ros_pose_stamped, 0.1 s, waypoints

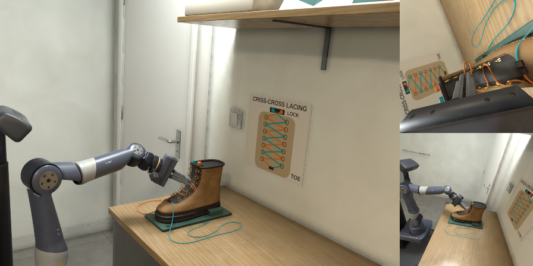R 548 -24 156, 82 -37 -45, -44 11 -89, 3. Base. Camera -205 -1167 642, 56 80 -21, 83 -56 6
pose: {position: {x: 0.5480, y: -0.0237, z: 0.1562}, orientation: {x: -0.489, y: 0.696, z: -0.452, w: 0.268}}
gripper: {position: 0.0033}
base: {forward: 0.0000, left: 0.0000, turn_left: 0.000}

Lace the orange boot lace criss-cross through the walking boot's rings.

pose: {position: {x: 0.5529, y: -0.0229, z: 0.1540}, orientation: {x: -0.484, y: 0.697, z: -0.455, w: 0.269}}
gripper: {position: 0.0001}
base: {forward: 0.0000, left: -0.0002, turn_left: 0.000}
